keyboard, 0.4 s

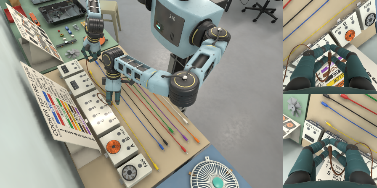R -252 721 791, -28 96 9, 85 28 -44, 0, tips 19 -7 130, 19 6 130, -19 13 131, -19 -10 131. L -98 719 498, -4 96 -27, -3 -27 -96, 0, tips 19 7 131, 19 -5 131, -19 -12 131, -19 11 131. Base. Camera 912, 3 80 60, 100 -4 0

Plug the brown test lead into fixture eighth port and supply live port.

R> a7 f38 s43 k20 e13 j3 L> a68 f34 w33 i6 q11 j19
